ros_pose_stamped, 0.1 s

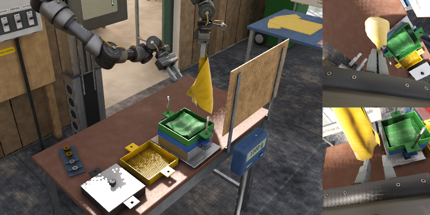R 534 144 242, 80 -2 -60, -3 -100 0, 28. L 656 176 394, 0 0 -100, 58 -81 0, 2. Base. Camera 1528 -982 1049, -58 60 -55, 71 70 1
right_pose: {position: {x: 0.5335, y: 0.1436, z: 0.2422}, orientation: {x: 0.894, y: -0.013, z: 0.448, w: 0.007}}
right_gripper: {position: 0.0285}
left_pose: {position: {x: 0.6558, y: 0.1763, z: 0.3941}, orientation: {x: 0.953, y: 0.304, z: 0.001, w: 0.002}}
left_gripper: {position: 0.0019}
base: {forward: 0.0000, left: 0.0000, turn_left: 0.000}

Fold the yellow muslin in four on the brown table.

right_pose: {position: {x: 0.5351, y: 0.1432, z: 0.2416}, orientation: {x: 0.894, y: -0.013, z: 0.448, w: 0.007}}
left_pose: {position: {x: 0.6558, y: 0.1763, z: 0.3942}, orientation: {x: 0.952, y: 0.305, z: 0.001, w: 0.002}}
left_gripper: {position: 0.0000}
